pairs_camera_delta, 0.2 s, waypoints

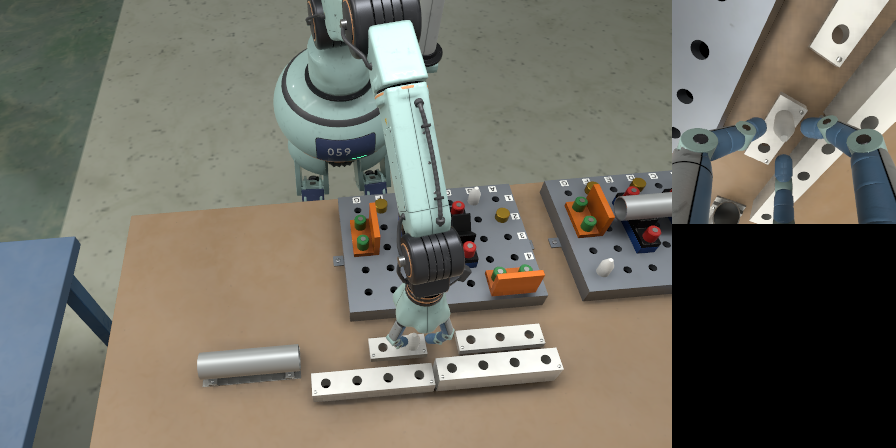R 142 191 956, 3 59 81, 10 80 -59, 38, tips 0 -27 147, 23 13 146, -23 13 146. Base. Camera 961, -3 -59 -81

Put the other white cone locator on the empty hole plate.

position x=+0 y=+15 z=+18 rotation rx=-0.6 ry=-0.2 rz=+0.0 grip=+1 thumb thumb_x=+0 thumb_y=-1 thumb_z=+0 index index_x=-1 index_y=+0 index_z=-1 middle middle_x=-1 middle_y=+0 middle_z=+0 | base forward=+0 left=+0 turn_left=+0.0
